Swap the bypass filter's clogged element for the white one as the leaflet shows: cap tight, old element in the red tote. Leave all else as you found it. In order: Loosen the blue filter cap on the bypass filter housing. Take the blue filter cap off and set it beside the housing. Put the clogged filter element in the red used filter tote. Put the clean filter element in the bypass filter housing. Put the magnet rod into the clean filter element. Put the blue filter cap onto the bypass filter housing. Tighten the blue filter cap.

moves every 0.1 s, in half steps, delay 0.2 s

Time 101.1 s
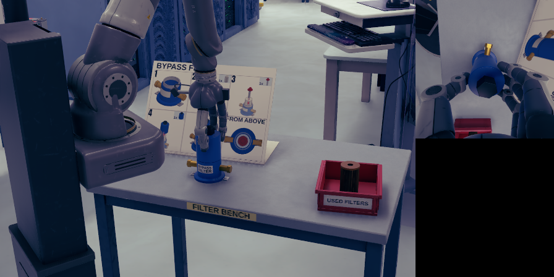C522 R493665655501600503537497593064t500458676i530535678m500546678r470533677e479514599

R498500506500608500500
R498500506500610500500
R501500506500610500500
R501500506500608500500
R501500506500598500500
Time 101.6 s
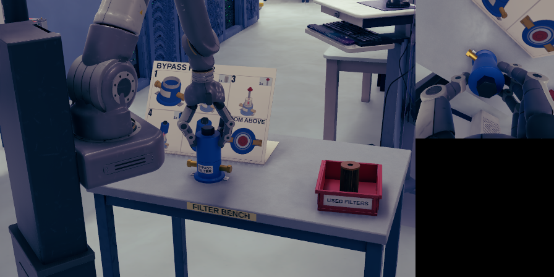C522 R492665656503600500600497502064t500458676i530535678m500546678r470533677e467513607

R502500504500584500500
R502500504500566500500
R503500502500550500500
R503500502500538500500
R503498502500530500500
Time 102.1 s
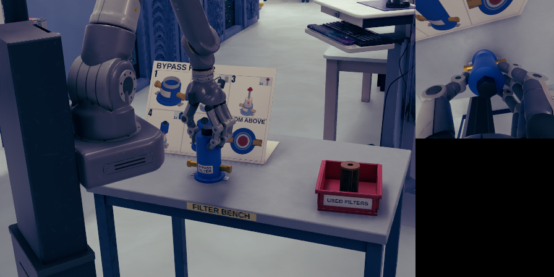C522 R492665657502600498575497434064t500458676i530535678m500546678r470533677e461514612

R503498502500526500500
R503500499500526500500
R503498499501526498500
R503498499500528500500
R503498499500528500500
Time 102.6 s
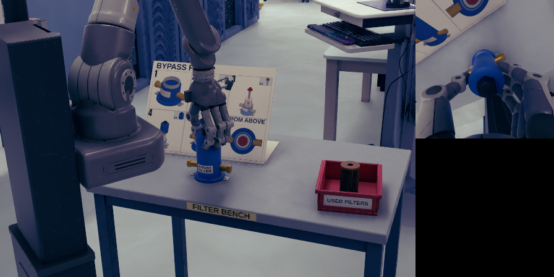C522 R492665657502600497558497419064t500458676i530535678m500546678r470533677e460514613

R503498499500528500500
R500500500500496500500
Ri500487497r500485496
hold
R499500497500504500500
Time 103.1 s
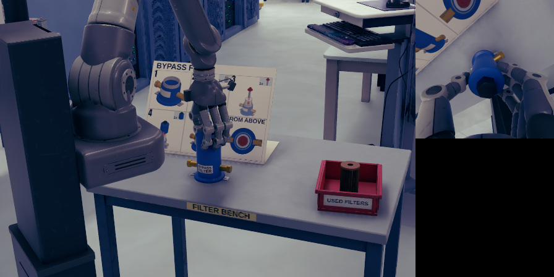C522 R492665657502600497552497414064t500458676i530533678m500546678r470533678e459515614

hold
R499500497500504500500
R498500499500510500500
R500500500500516500500
R501500498500516500500
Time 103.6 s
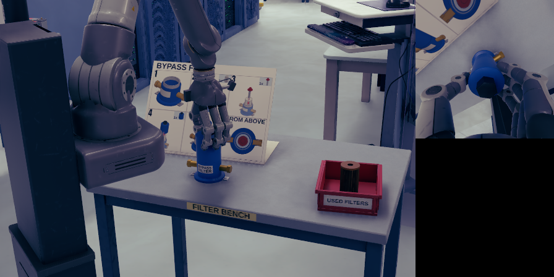C522 R492665657502600497548497413064t500458676i530533678m500546678r470533678e458515614

R499500497500516500500t500525493i500490497m500482497r500489497
R498500499500518500500t500509498i500497499m500494499r500496499
R498500499500518500500t500499500i500501500m500501500r500501500
R498500499500516500500t500498500i500503500m500502500r500501500
R497498498500514500500t500497500i500505500m500503500r500502500
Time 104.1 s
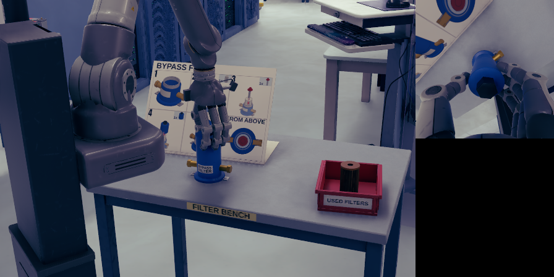C522 R493665657502600497541497409067t500457676i530533677m500547678r470536678e458515614

R497488498t500497500i500505500m500504500r500503500
R498472499t500488500i500519500m500511500r500516500
R500448500t500479500i500530500m500518500r500523501
R500426500t500475500i500530500m500524500r500528500
R500408500m500517500r500520500
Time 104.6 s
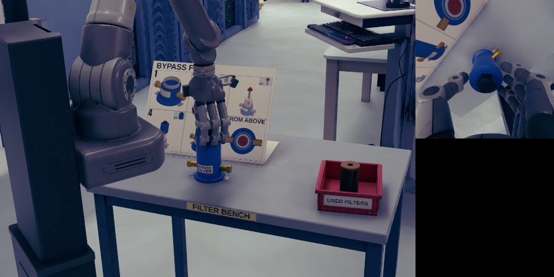C522 R492659657501600497536497407089t500446676i530552678m500558679r470550678e455512610

R498398496m500507499
R490400479m500498499
R479410462
R471432447
R468454443m500499500
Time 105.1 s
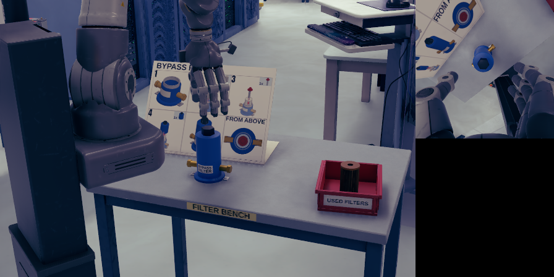C522 R490633653502600498535497406120t500428676i530571678m500571678r470570678e448502589

R474474452
R482486466
R491494484
R496500495
hold
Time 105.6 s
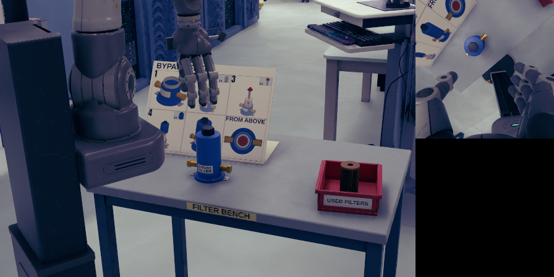C522 R484625642502600498535497407120t500427676i530571678m500571678r470570678e444498573

hold
hold
hold
hold
hold
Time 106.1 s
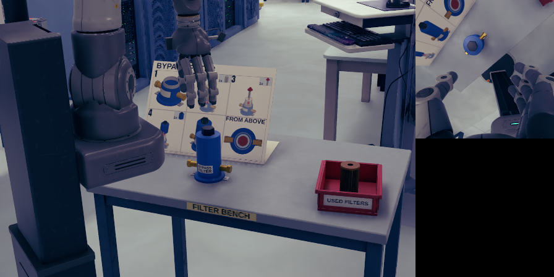C522 R484625642501600497536497407120t500427676i530571678m500571678r470570678e444498573

hold
hold
hold
hold
hold
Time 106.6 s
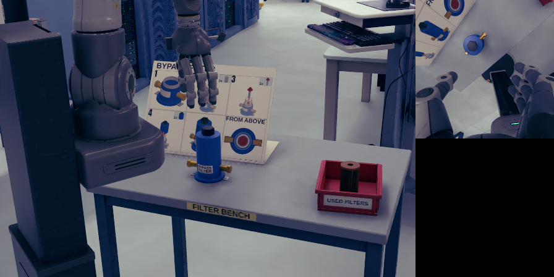C522 R484625642501600497536497407120t500427676i530571678m500571678r470570678e444498573

done
